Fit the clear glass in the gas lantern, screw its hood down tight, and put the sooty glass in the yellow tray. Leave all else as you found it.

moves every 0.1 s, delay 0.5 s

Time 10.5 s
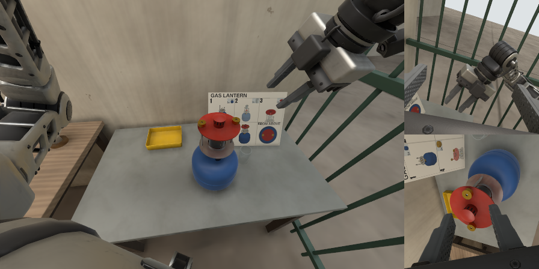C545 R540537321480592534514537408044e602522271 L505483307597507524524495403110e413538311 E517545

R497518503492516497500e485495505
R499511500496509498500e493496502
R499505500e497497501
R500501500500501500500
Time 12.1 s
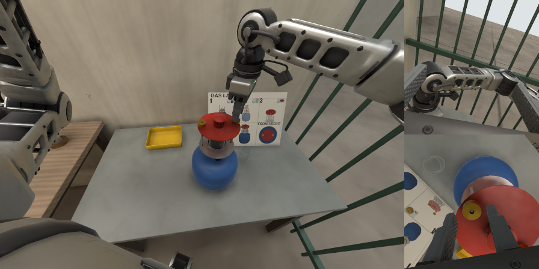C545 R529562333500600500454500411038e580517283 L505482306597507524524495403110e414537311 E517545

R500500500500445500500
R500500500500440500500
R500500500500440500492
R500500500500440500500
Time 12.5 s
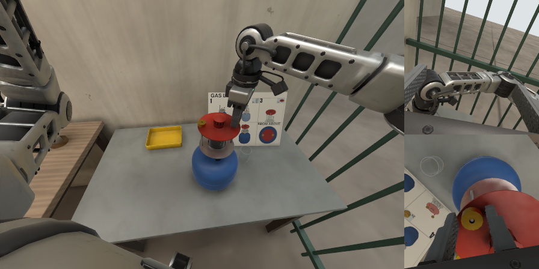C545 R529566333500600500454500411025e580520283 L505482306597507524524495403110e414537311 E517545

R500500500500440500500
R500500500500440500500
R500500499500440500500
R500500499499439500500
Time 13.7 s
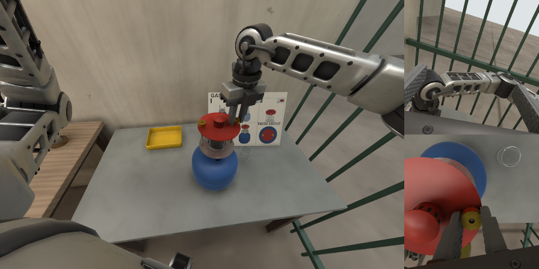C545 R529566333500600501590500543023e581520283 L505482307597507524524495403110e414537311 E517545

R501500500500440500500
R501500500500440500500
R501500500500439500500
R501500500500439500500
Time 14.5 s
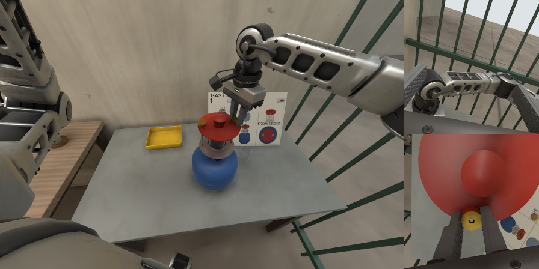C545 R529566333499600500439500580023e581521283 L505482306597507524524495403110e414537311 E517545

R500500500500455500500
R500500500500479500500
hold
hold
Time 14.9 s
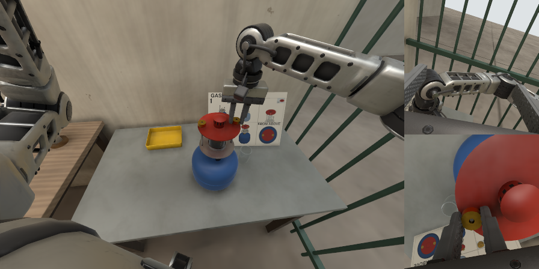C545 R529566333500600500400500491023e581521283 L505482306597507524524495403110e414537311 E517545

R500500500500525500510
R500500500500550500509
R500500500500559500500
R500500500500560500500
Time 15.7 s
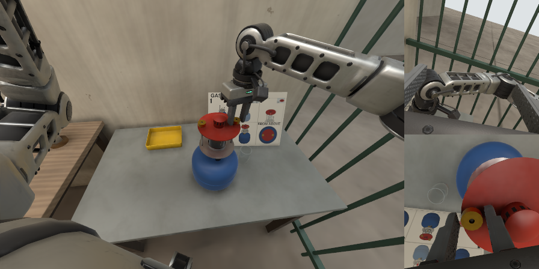C545 R529566333500600500403500475032e580521283 L505482306597507524524495403110e414537311 E517545

R500500500500561500500
R500500500500560500500
R500500500500560500500
R500500500500560500500
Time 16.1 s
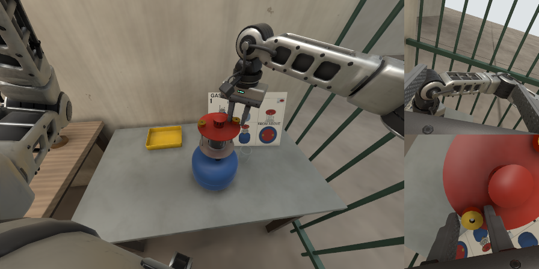C545 R529566333500600500427500568032e581521283 L505482306597507524524495403110e414537311 E517545

R500500500500560500500
R500500500500560500500
R500500500500560500500
R500500500500561500500
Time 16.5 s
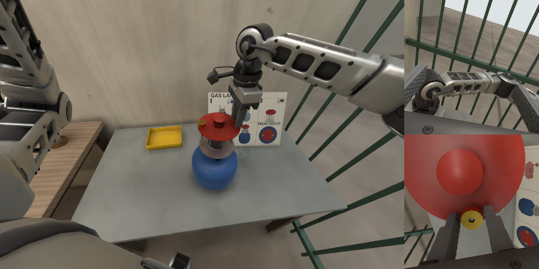C545 R529566333500600500496500600032e581520283 L505482306597507524524495403110e414537311 E517545

R500500500500561500500
R500500500500560500500
R500500500500560500500
R500500500500560499500
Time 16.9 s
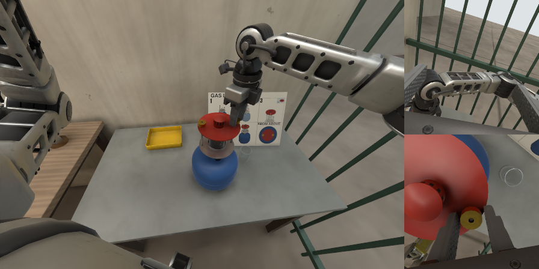C545 R529566333500600500575500566032e581520283 L505482306597507524524495403110e414537311 E517545

R500500500500560500500
R500500500500560500500e499504501
R500500500500560500500
R500500500500552500489
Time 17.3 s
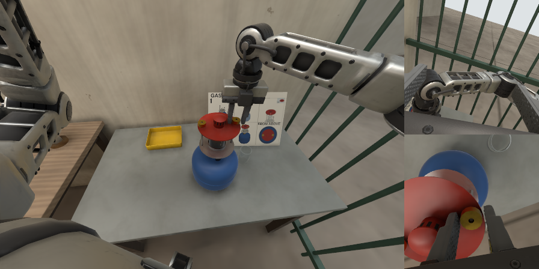C545 R529566333500600500598500482032e581520283 L505482306597507524524495403110e414537311 E517545

R500500500500511500500
R500500500499467500500
R500500500499444500500
R500500500500440500494
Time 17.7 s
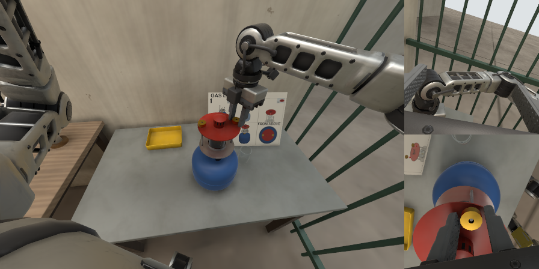C545 R529566333500600500538500408032e580520283 L505482306597507524524495403110e414537311 E517545

R500500500500439500500
R500500500500439500500
R500500500500440500500
R500500500500440500500
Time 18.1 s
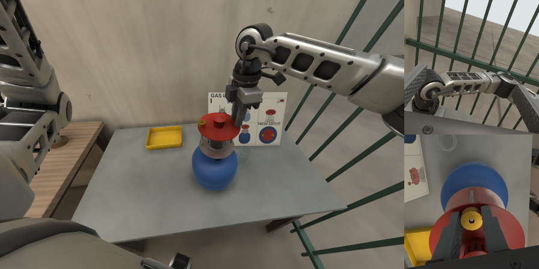C545 R529566333500600500541500409025e580520283 L505482306597507524524495403110e414537311 E517545

R500500500500440500500
R500500500500440500500
R500500500500439500500
R501500500500439500500
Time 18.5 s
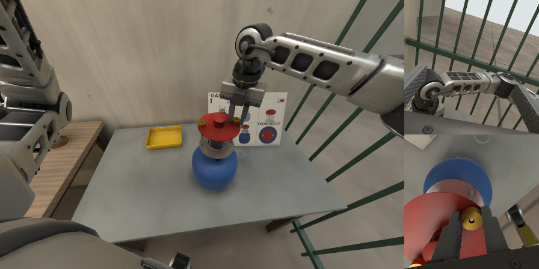C545 R529566333500600500593500464025e580520283 L505482306597507524524495403110e414537311 E517545

R501500500500440500500
R501500500500440500500
R501500500500440500500
R501500500500440500500
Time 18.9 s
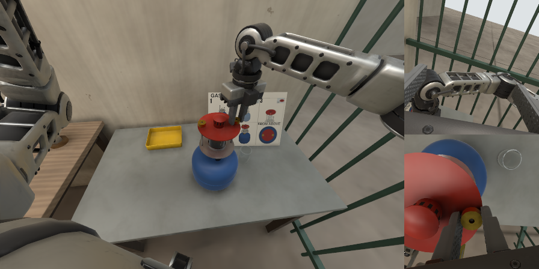C545 R529566333500600500581500559025e580521283 L505482306597507524524495403110e414537311 E517545

R501500500500440500500
R501500500500439500500
R501500500500439500500
R501500500500440500500
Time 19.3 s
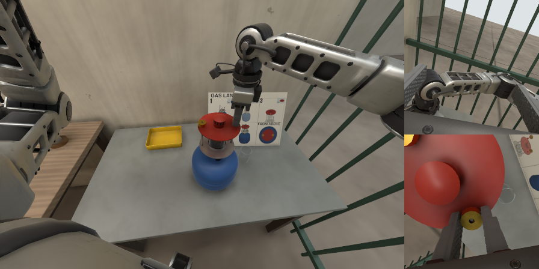C545 R529566333500600501515499599025e581521283 L505482306597507524524495403110e414537311 E517545

R500500500500440500500
R500500500500440500500
R500500500500440500500
R500500500500444500500
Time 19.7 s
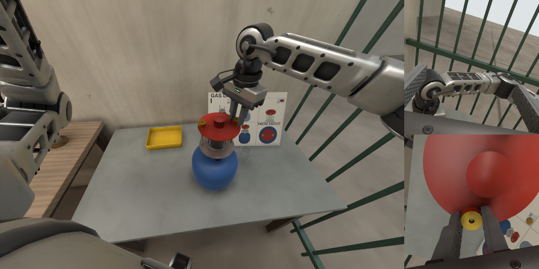C545 R529566333500600500432499574025e581521283 L505482306597507524524495403110e414537311 E517545

R500500500500464500500
R500500500500486500500
hold
hold
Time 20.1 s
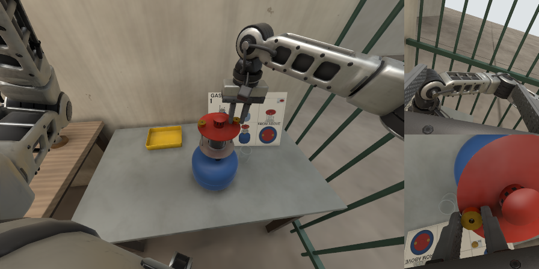C545 R529566333500600500401500483025e580521283 L505482306597507524524495403110e414537311 E517545

R500500500500525500510
R500500500500550500507
R500500500500560500500
R500500500500560500500
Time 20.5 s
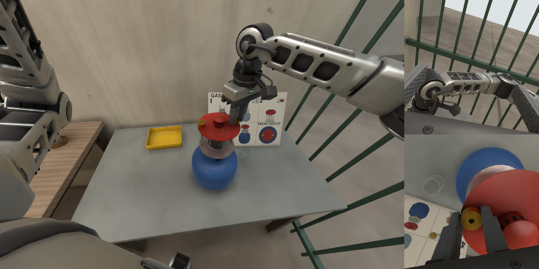C545 R529566333500600500418500443025e580521283 L505482306597507524524495403110e414537311 E517545

R500500500500560500500
R500500500500560500500
R500500500500560500500
R500500500500560500500
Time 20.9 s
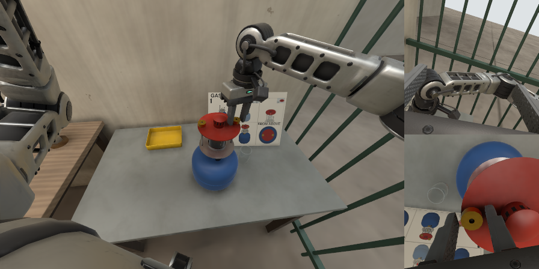C545 R529566333500600500403500475032e580521283 L505482306597507524524495403110e414537311 E517545

R500500500500561500500
R500500500500561500500
R500500500500560500500
R500500500500560500500
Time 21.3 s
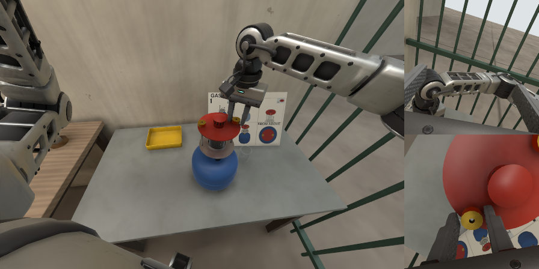C545 R529566333500600500427500568032e581521283 L505482306597507524524495403110e414537311 E517545

R500500500500560500500
R500500500500560500500
R500500500500560500500
R500500500500560500500
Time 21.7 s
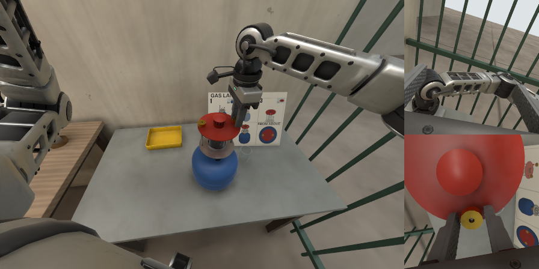C545 R529566333500600500497500600032e580520283 L505482306597507524524495403110e414537311 E517545

R500500500500560500500
R500500500500561500500
R500500500500561500500
R500500500500560500500
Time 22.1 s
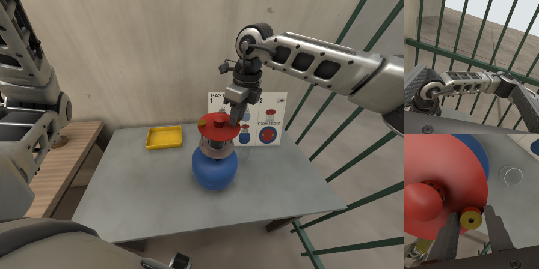C545 R529566333500600500575500566032e580520283 L505482306597507524524495403110e414537311 E517545

R500500500500560499500
R500500500500560499500
R500500500500560500500
R500500500500552500489
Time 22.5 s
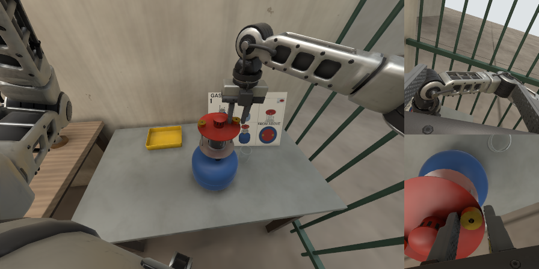C545 R529566333500600500596500471032e580520283 L505482306597507524524495403110e414537311 E517545

R500499500500511500500
R500499500500466500500
R500499500500444500500
R500499500500440500500
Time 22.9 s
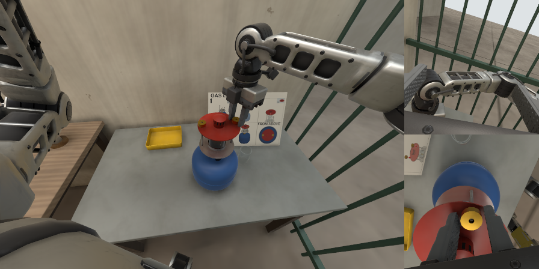C545 R529566333501600500548500412032e580519283 L505482306597507524524495403110e414537311 E517545

R500499500500440500496
R500499499500439500500
R500499499499439500500
R500499499499440500500
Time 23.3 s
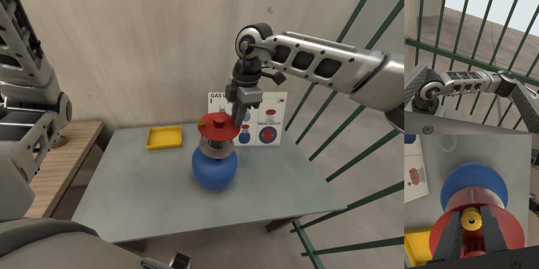C545 R529566333500600500541500409024e580519283 L505482307597507524524495403110e414537311 E517545

R500499499500440500500
R500499499500440500500
R501499499500440500500
R501499499500439500500
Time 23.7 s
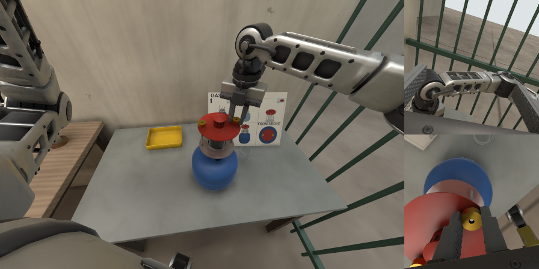C545 R529566333500600500597500475024e580519283 L505482307597507524524495403110e414537311 E517545

R501499500500439500500
R501499500500440500500
R501499500500440500500
R501499500500440500500
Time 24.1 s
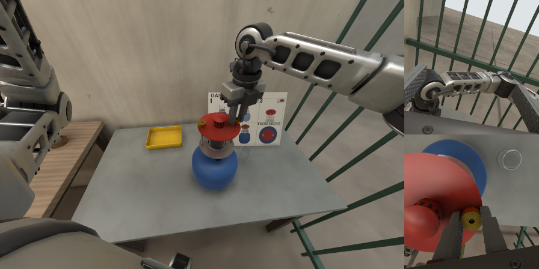C545 R529566333500600500587500550024e580520283 L505482306597507524524495403110e414537311 E517545

R501499500500440500500
R501499500500440500500
R501499500500440500500
R501499500500440500500
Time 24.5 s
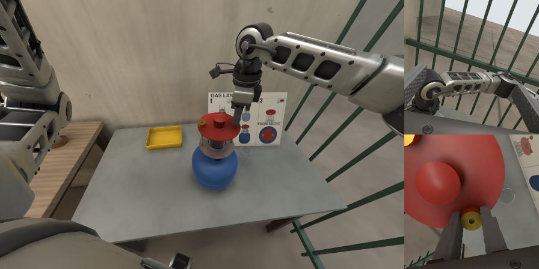C545 R529566333500600501515500599024e581520283 L505482306597507524524495403110e414537311 E517545

R501499500500439500500
R501499500500439500500
R500499500500440500500
R500499500500444500500
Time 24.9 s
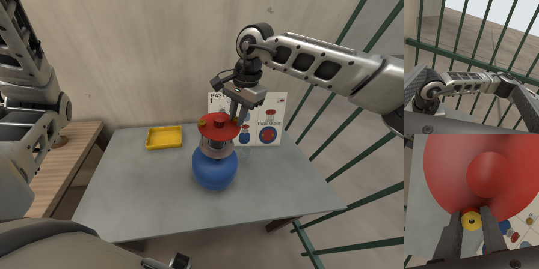C545 R529566333499600500425499566024e581521283 L505482306597507524524495403110e414537311 E517545

R500499500500464500500
hold
R500500500500498500500
hold
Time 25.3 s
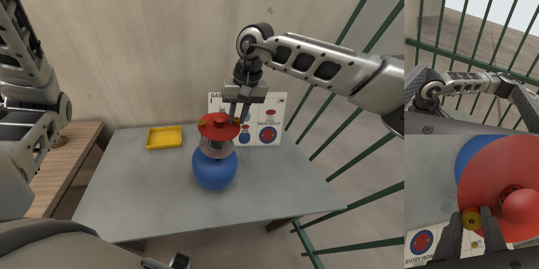C545 R529566333499600500402499482024e581521283 L505482307597507524524495403110e414537311 E517545

R500500500500504500510
R500500500500525500508
R500500500500547500500
R500500500500558500500
